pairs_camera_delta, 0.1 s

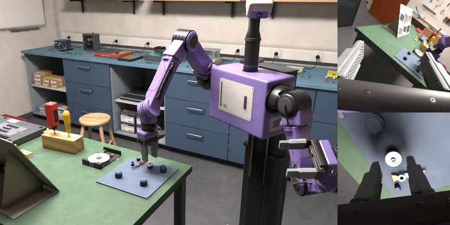R -80 183 1389, 0 94 34, -70 24 -67, 42. L 334 130 937, -99 4 11, 6 -66 75, 94. Base. Camera 698, 0 -94 -34

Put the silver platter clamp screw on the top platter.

R: position x=+0 y=+3 z=+1 rotation rx=-0.1 ry=+0.1 rz=+0.0 | L: position x=+0 y=+0 z=+0 | base forward=+0 left=+0 turn_left=+0.0
